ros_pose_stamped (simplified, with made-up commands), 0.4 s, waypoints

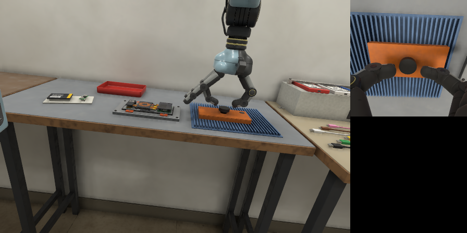R 467 -586 52, 0 0 -100, 25 97 0, 43, tips 0 -34 158, 30 124 157, 0 32 160, -30 121 160. Camera -128 -285 254, 90 -21 -37, -19 -98 10
pose: {position: {x: 0.4670, y: -0.5856, z: 0.0521}, orientation: {x: -0.124, y: -0.992, z: 0.002, w: 0.001}}
gripper: {position: 0.0426}
thumb: {thumb_x: 0.0000, thumb_y: -0.0343, thumb_z: 0.1577}
index: {index_x: 0.0303, index_y: 0.1241, index_z: 0.1574}
middle: {middle_x: 0.0000, middle_y: 0.0316, middle_z: 0.1599}
ring: {ring_x: -0.0303, ring_y: 0.1212, ring_z: 0.1601}

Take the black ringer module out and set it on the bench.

pose: {position: {x: 0.4801, y: -0.5341, z: 0.0582}, orientation: {x: -0.124, y: -0.992, z: 0.002, w: 0.001}}
gripper: {position: 0.0272}
thumb: {thumb_x: 0.0000, thumb_y: -0.0275, thumb_z: 0.1577}
index: {index_x: 0.0303, index_y: 0.1247, index_z: 0.1566}
middle: {middle_x: 0.0000, middle_y: 0.0229, middle_z: 0.1599}
ring: {ring_x: -0.0303, ring_y: 0.1247, ring_z: 0.1567}
